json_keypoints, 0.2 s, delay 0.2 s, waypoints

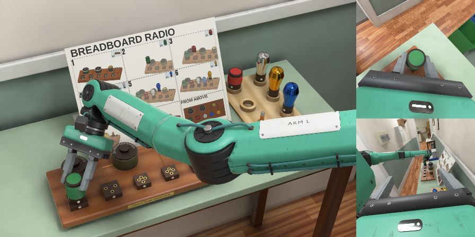R 480 -225 461, 9 99 -7, 99 -10 -9, 110. L 632 690 105, -31 61 -73, 89 46 0, 41. Camera -190 1024 1082, 59 -45 -67, -60 -80 1
{"right": {"points": [469.7, -343.7, 469.7, 416.0, -218.3, 467.1, 544.8, -230.7, 455.3]}, "left": {"points": [670.2, 616.4, 192.0, 659.3, 703.7, 105.0, 605.5, 675.9, 104.9]}}

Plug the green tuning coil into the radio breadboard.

{"right": {"points": [469.7, -344.1, 469.3, 415.9, -218.7, 466.8, 544.8, -231.1, 455.1]}, "left": {"points": [669.6, 616.1, 184.0, 654.2, 700.9, 97.0, 610.5, 678.8, 96.9]}}
